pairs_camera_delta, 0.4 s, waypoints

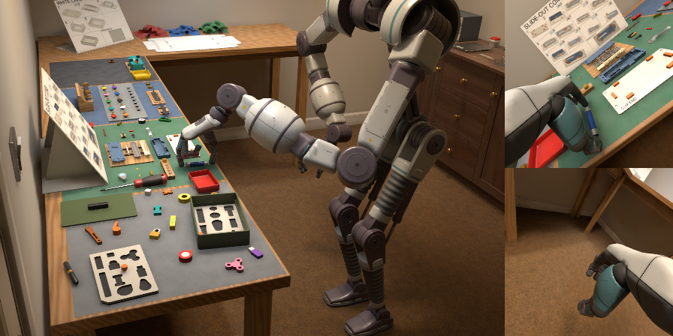R 271 17 2545, -3 89 46, -77 -31 56, 60, tips 21 18 153, 30 98 155, 6 98 154. L -184 -24 1815, -2 90 44, 98 -8 21, 54, tips 22 -7 153, 21 -109 155, 8 -54 93. Base. Camera 1676, 2 -89 -45

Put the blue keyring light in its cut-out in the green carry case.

R: position x=+0 y=+0 z=-1 grip=+1 thumb thumb_x=+1 thumb_y=+0 thumb_z=+0 index index_x=+0 index_y=+0 index_z=+0 middle middle_x=+0 middle_y=+0 middle_z=+0 | L: position x=+0 y=+0 z=+0 grip=-9 thumb thumb_x=+0 thumb_y=-7 thumb_z=+0 index index_x=+0 index_y=+4 index_z=+0 middle middle_x=+0 middle_y=+1 middle_z=+1 | base forward=+0 left=+0 turn_left=+0.0
